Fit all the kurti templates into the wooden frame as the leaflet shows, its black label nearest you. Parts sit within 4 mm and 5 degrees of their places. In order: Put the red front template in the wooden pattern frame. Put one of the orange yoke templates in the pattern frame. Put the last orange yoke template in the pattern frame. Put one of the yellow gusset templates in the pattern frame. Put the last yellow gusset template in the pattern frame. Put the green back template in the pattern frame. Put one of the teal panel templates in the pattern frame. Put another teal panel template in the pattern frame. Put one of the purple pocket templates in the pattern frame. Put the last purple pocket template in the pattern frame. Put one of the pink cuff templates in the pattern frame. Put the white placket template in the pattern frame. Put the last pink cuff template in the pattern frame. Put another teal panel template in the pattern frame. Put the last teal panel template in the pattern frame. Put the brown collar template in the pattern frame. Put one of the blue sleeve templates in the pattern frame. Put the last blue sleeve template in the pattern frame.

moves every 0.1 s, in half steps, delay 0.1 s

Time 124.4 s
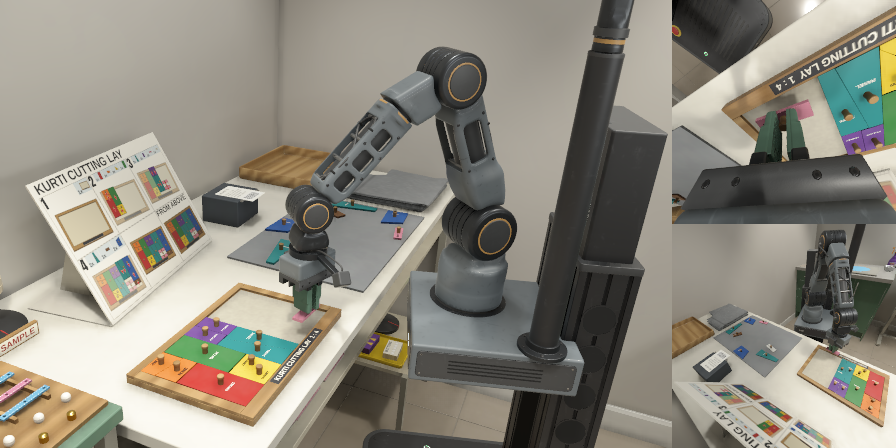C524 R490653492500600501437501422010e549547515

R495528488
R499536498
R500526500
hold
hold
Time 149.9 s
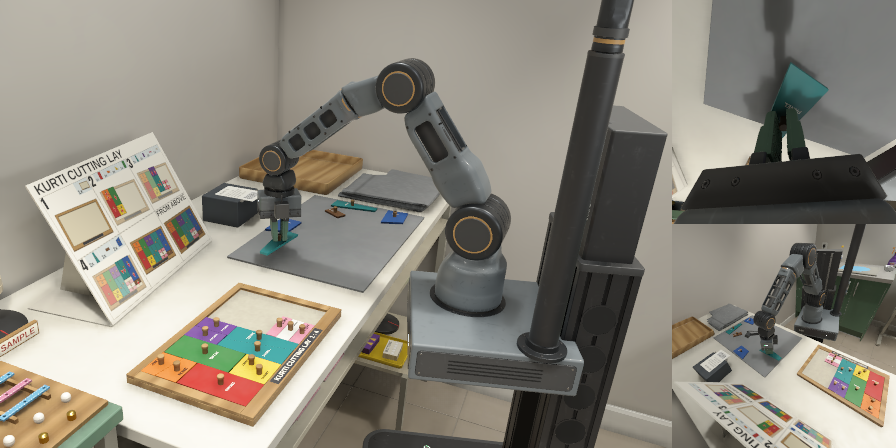C524 R471652567500600501599500510010e535554543

R485486391500558500500
R484488387498560499500
R483490384498560499500
R483494384500562500500
R483496384500562500500
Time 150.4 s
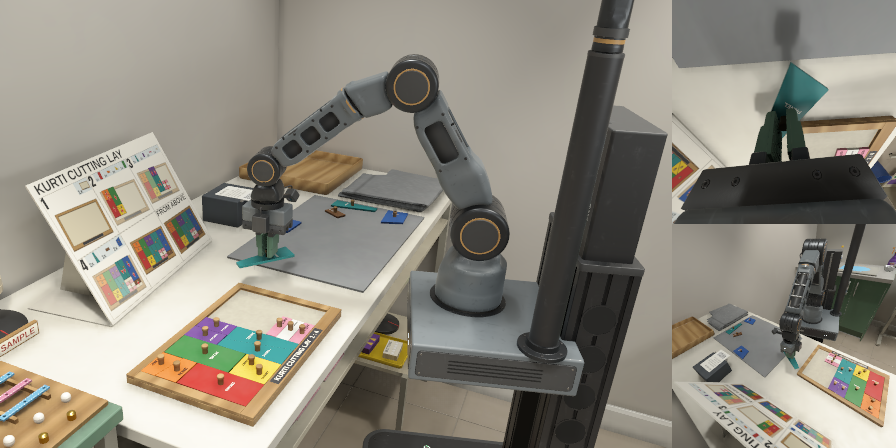C524 R467650539500600501592500460010e536552531

R483498384498562499500
R483502384498560499500
R483506384500560500500
R484508387500560500500
R485510404498552499500
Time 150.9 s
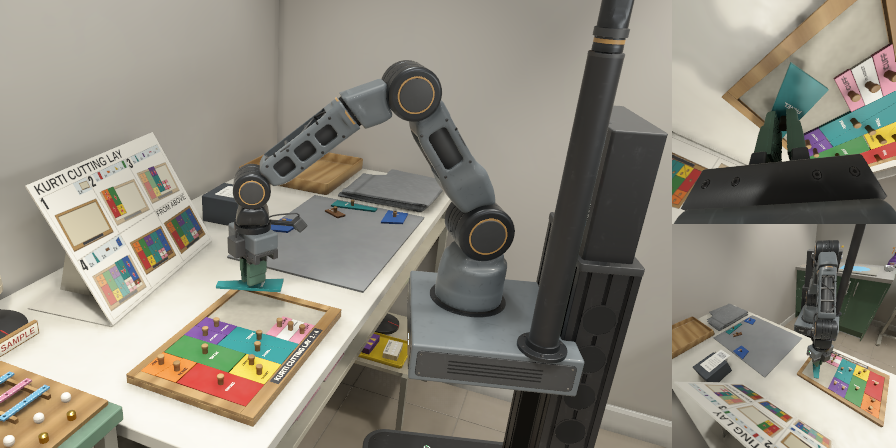C524 R463650508500600501556500417010e533554519

R489514426498540499500
R491514453500528500500
R495516475499516502500
R498528491499508502500
R499536498
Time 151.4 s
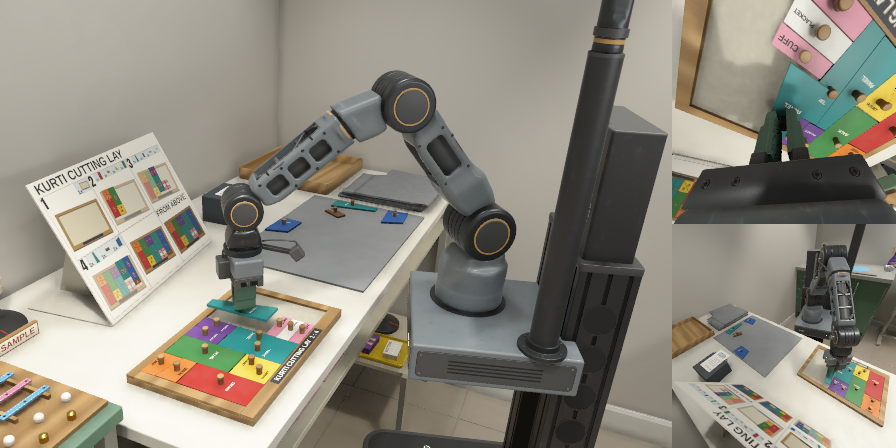C524 R461655496500600500535500406010e529558514

R500526500
hold
hold
hold
hold
R499500504
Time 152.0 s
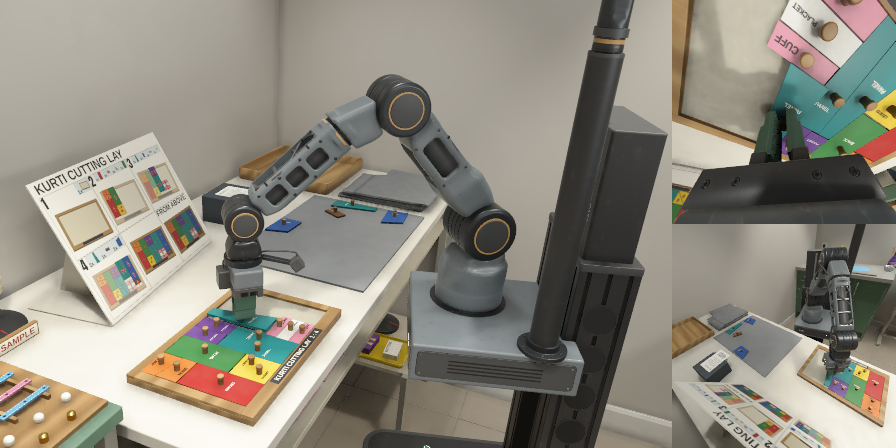C524 R461659496500600500535500406010e528559513

R498502506
R499506504
R500508500
R498508499
R498506499
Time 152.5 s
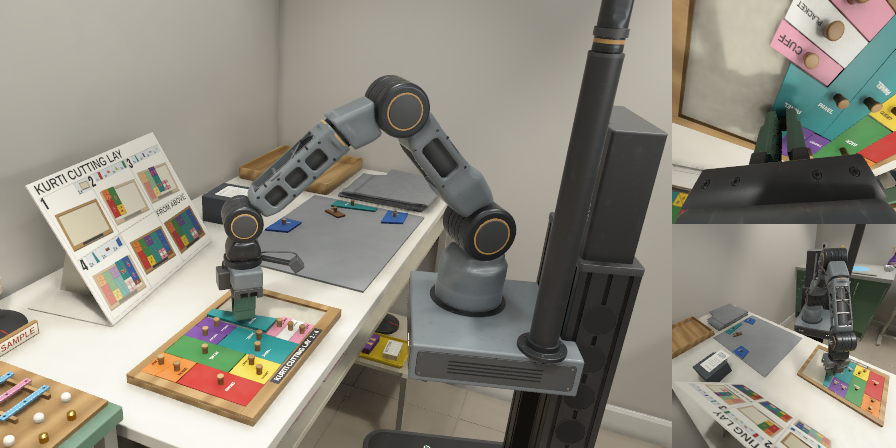C524 R461660496500600500535500406010e527559513

R500506500
R501506498
hold
hold
hold
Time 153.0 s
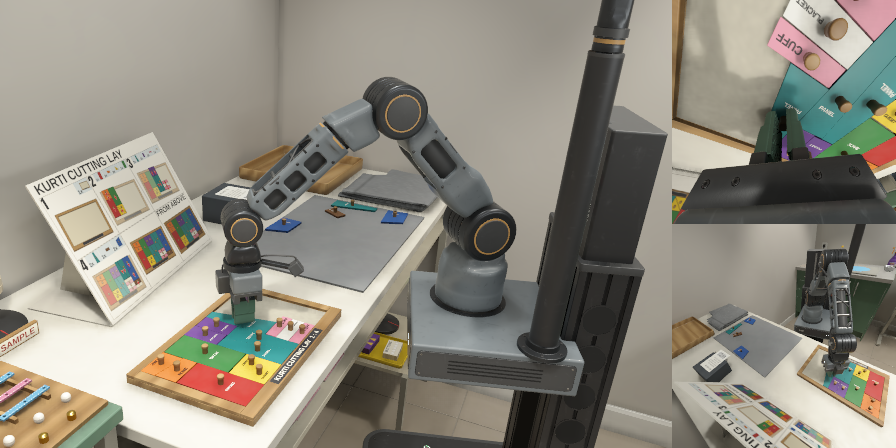C524 R461661496500600500535500406010e526560513

R500500500498498499515
hold
R499500502500500500500
hold
hold
hold
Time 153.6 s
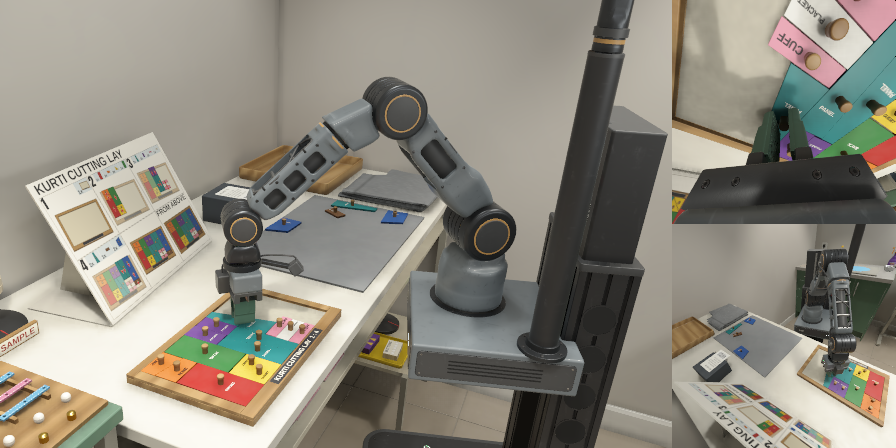C524 R461661496500600499536499407023e526560513

hold
hold
R500490500
R500470500
R504462507
R508472521
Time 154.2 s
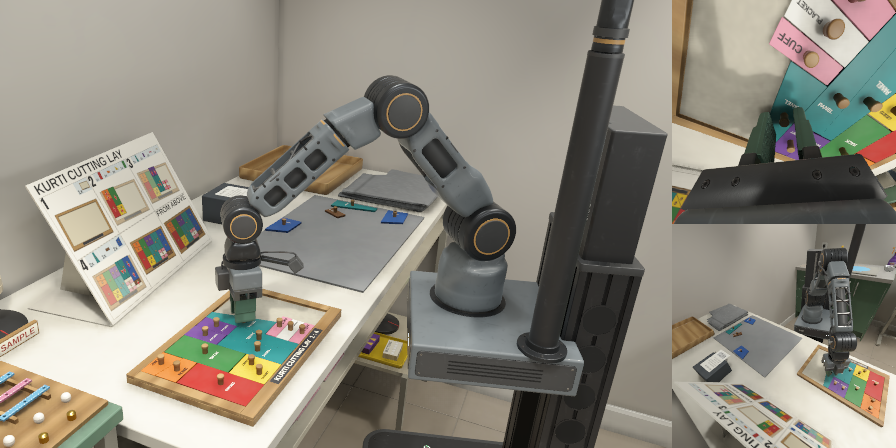C524 R461656497500600499536500407025e529558514

R516484544
R523488570
R531488591
R537490605
R540492615
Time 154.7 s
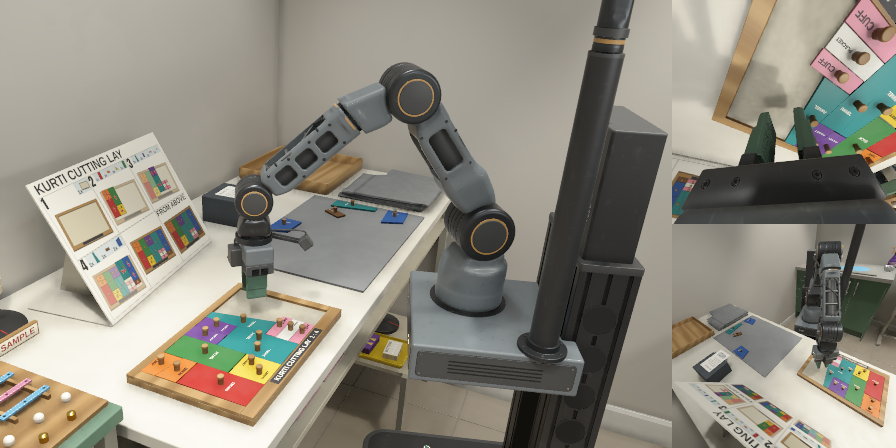C524 R466653514500600499536499407025e536552523

R540494617
R540496617
R542498617
R542498617
R539498619
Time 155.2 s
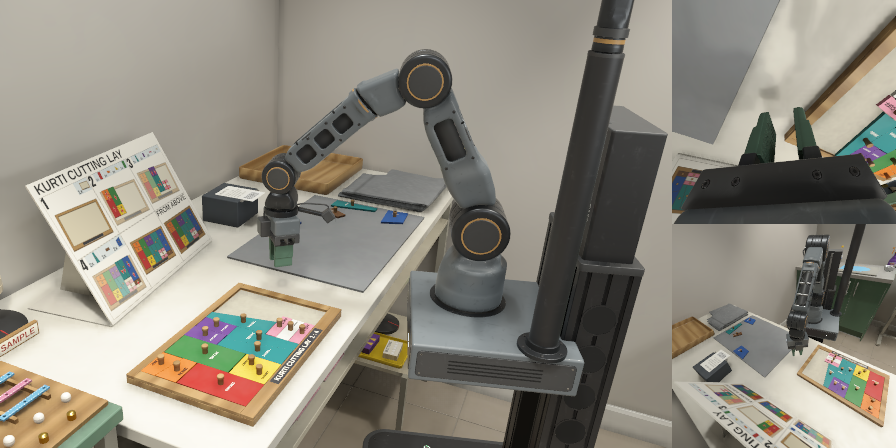C524 R478651549500600499536499407025e543549534

R539498619
R539500619
R539500619502498499500
R541500619
R541502619
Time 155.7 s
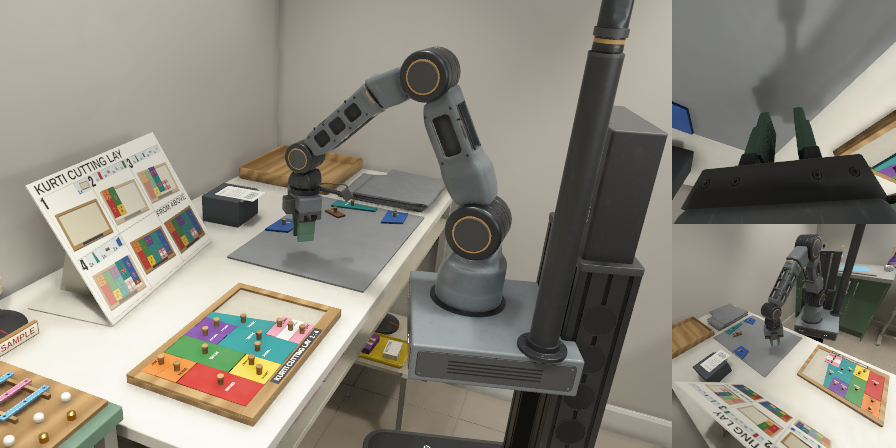C524 R488651578500600500536499407025e546549545

R539502619500500500500
R539504619
R539504619
R539504619
R539506619
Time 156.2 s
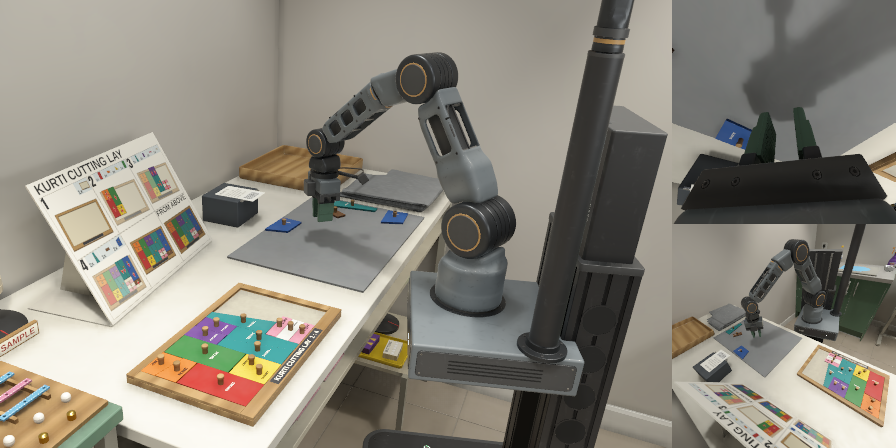C524 R500652613501600499537499407025e546555560

R539506620
R539508620
R539510619502498501500
R539512619
R536512609
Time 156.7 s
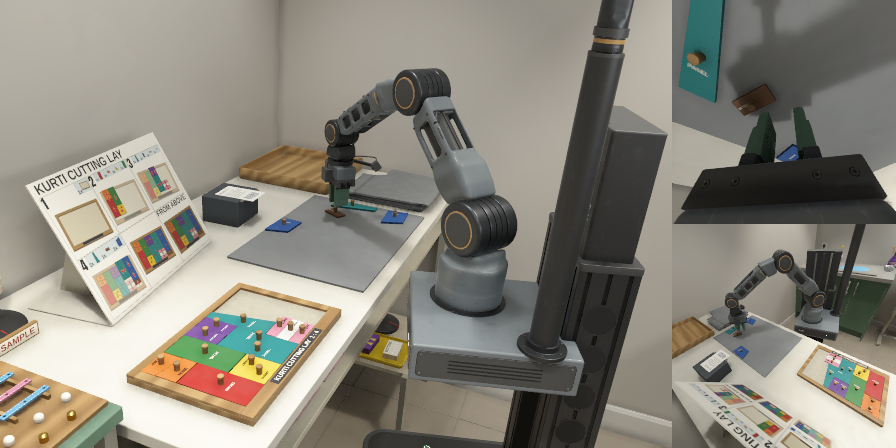C524 R510654642500600499537499407025e547568578

R529514590
R519514562
R511514539
R506510521
hold
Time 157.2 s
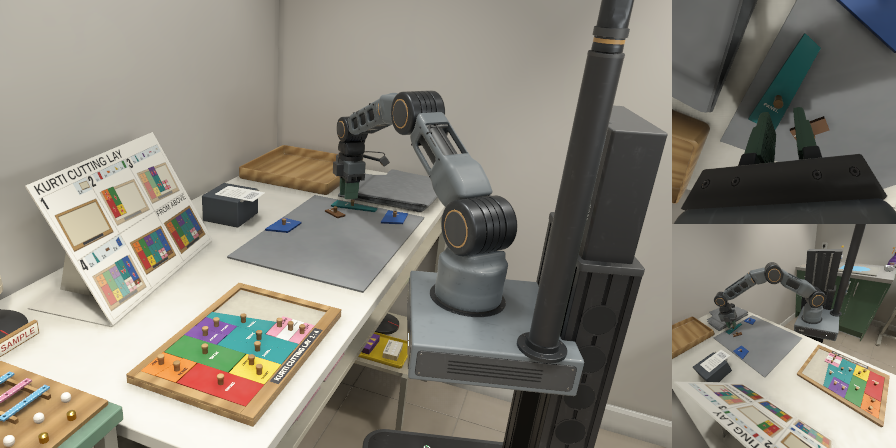C524 R516658661501600500537499407025e548579588

hold
hold
hold
R498510499
R499518498
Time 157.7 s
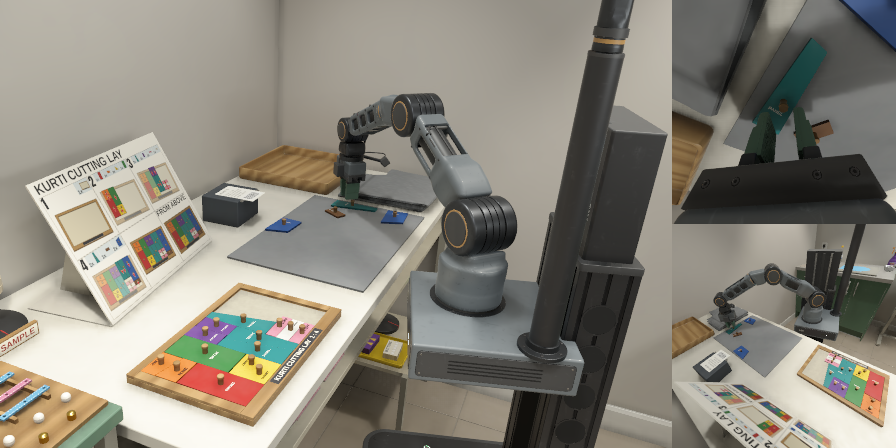C524 R516658661501600500537500407025e548579588

R501524498
R500522500
R500514500
hold
hold
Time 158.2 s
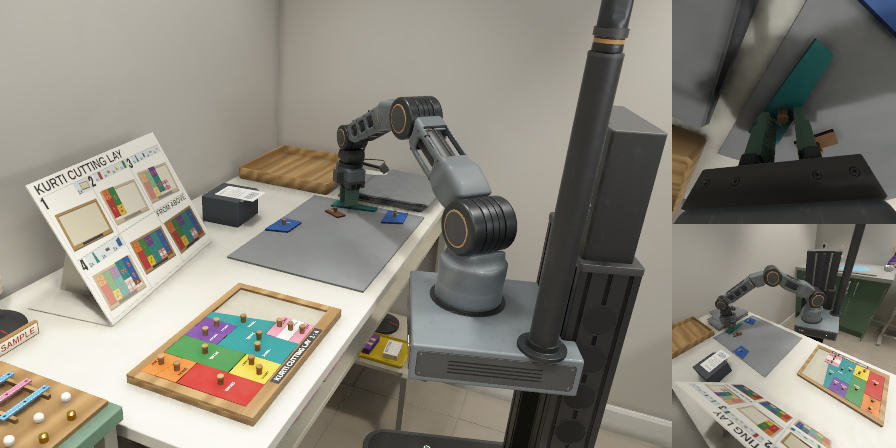C524 R516663660501600500537500407025e547581588

R500500500
R500500500500500500475
hold
hold
hold
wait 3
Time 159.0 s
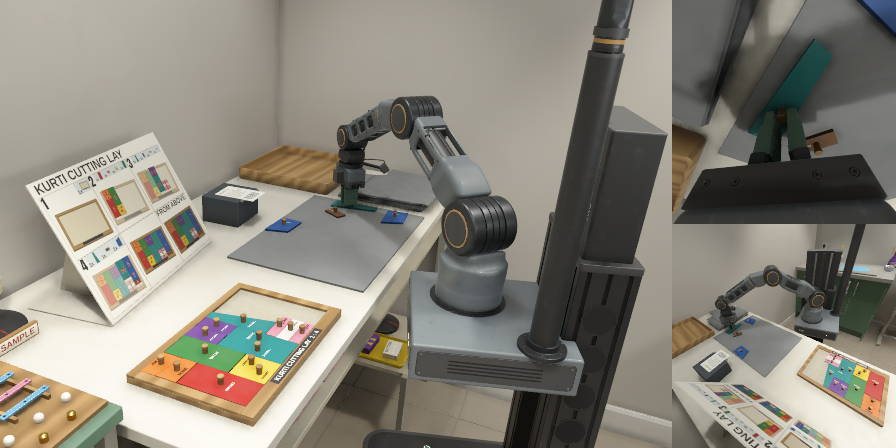C524 R516663660501600500537500407010e547581588

hold
R500496500
R500476500
R499458498
R494462484
R487476467
